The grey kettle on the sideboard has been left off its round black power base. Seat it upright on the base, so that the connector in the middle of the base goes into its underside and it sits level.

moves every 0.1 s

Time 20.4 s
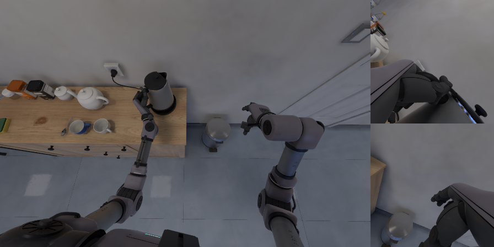C569 R567637306500600500519500598096t515488623i526605624m505606625r484606622l460602603e581641224 L446651356531486594594517472000t554443603i521459567m505460564r489463558l473465555e442653225

Lt476476485
hold
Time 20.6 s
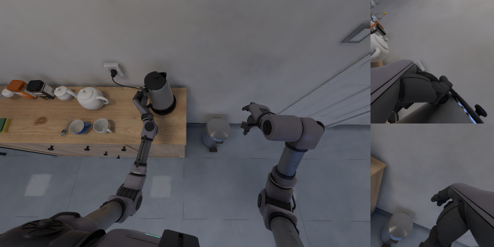C569 R567637306500600500519500598096t515488623i526605624m505606625r484606622l460602603e581641224 L445651357531486594594517472000t554443603i521459567m505460564r489463558l473465555e442653226

L499496502t477475484
Lt476476485
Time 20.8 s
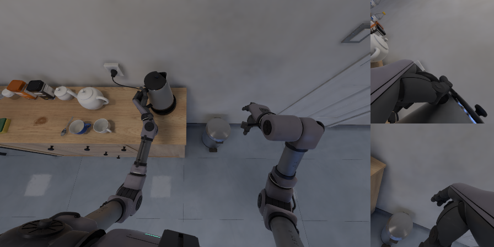C569 R567637306500600500519500598096t515488623i526605624m505606625r484606622l460602603e581641224 L445651357531486594594517472000t554443603i521459567m505460563r489463558l473465555e442653226

L500496502502500498500t477475484
L501500501t476476485
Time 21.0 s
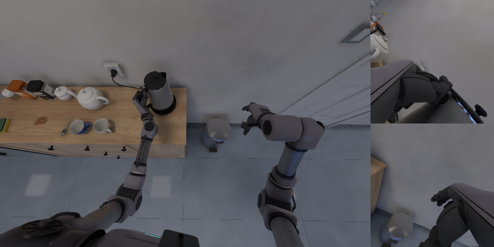C569 R567637306500600500519500598096t515488623i526605624m505606625r484606622l460602603e581641224 L445650357531486594594517472000t554443603i521459567m505460563r489463558l473465555e442653226

L503504500
L503507500500500498500
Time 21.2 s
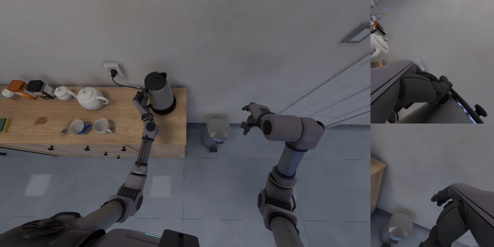C569 R567637306500600500519500598096t515488623i526605624m505606625r484606622l460602603e581641224 L446652356531486594594517472000t554443603i521459567m505460563r489463558l473465555e443653226

L502506501
L500505502
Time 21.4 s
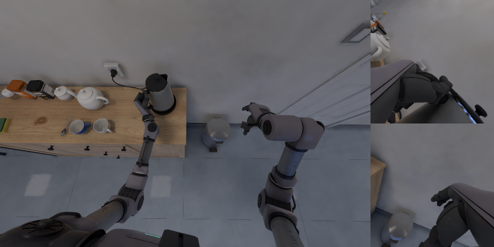C569 R567637306500600500519500598096t515488623i526605624m505606625r484606622l460602603e581641224 L446654356531487594594517472000t554443603i521459567m505460563r489463558l473465555e444653226

L499505502
L500504502t477476486
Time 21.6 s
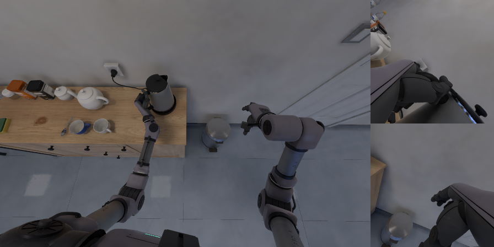C569 R567637306500600500519500598096t515488623i526605624m505606625r484606622l460602603e581641224 L446656356531487594594517472000t554443603i521459567m505460563r489463558l473465555e445652226

L500503502
L500501502t477475485
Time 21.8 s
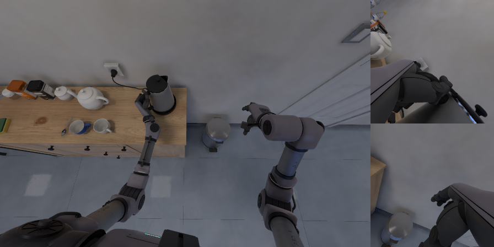C569 R567637306500600500519500598096t515488623i526605624m505606625r484606622l460602603e581641224 L446657356531486594594517472000t554443604i521459567m505460563r489463558l473465554e445652227

L500501501t476476486
hold
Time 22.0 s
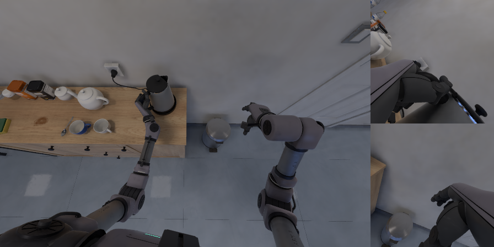C569 R567637306500600500519500598096t515488623i526605624m505606625r484606622l460602603e581641223 L446657357531487594594517471000t554443604i521459567m505460563r489463558l473465554e445652226

hold
L500503499501500500500t486497502i500501499m500500501r500499500l500499500
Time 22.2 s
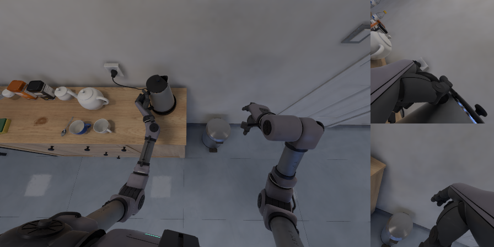C569 R567637306500600500519500598096t515488623i526605624m505606625r484606622l460602603e581641223 L446657357531487594594517471000t554443604i521459567m505460563r489463558l473465554e445652226

Lt495489498i500500518m500503507r500500502
Lt503476491i501470547m500488543r501501523l500501507
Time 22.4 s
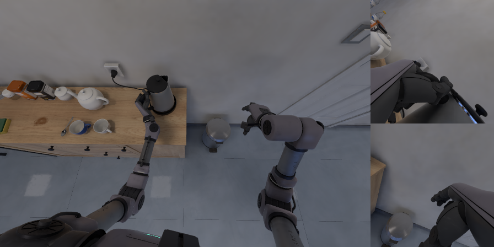C569 R567637306500600500519500598096t515488623i526605624m505606625r484606622l460602603e581641223 L446657356531488594594517471000t555445605i521461571m505462566r489464560l474465557e444652226

Lt506462479i507416542m500439561r499471556l498487536
Lt497456471i509400509m500391530r493415550l489446546
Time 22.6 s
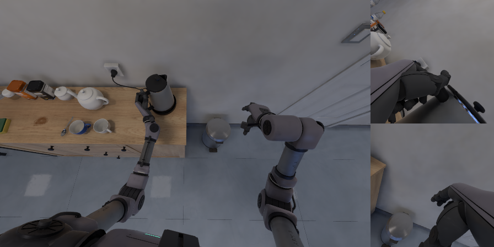C569 R567637306500600500519500598096t515488623i526605624m505606625r484606622l460602603e581641223 L446657356531487594594518471000t564426597i523427618m505446612r489463589l474466570e445652226

Lt493471478i506436485m500407497r491395512l483418521
Lt489486490r493425481l486433494
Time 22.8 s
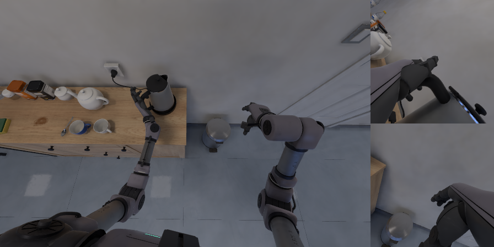C569 R567637306500600500519500598096t515488623i526605624m505606625r484606622l460602603e581641223 L446657356531487594594518471021t561400577i529365605m505364617r483385619l464413605e445652226

Lt497498499i501494495m500487490r498481489l493470486
Lt501501501i499507504m500499498r500500499l498491492
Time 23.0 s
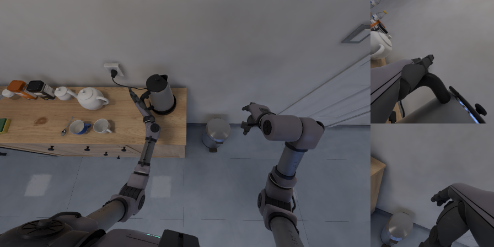C569 R567637306500600500519500598096t515488623i526605624m505606625r484606622l460602603e581641223 L446657356531487594594517472025t556397575i530362602m505353609r481361603l457384592e445652226

Lt502502502i497531511m500521510r502515508l500501500
Lt506505502i495547506m500547510r503534509l504519508
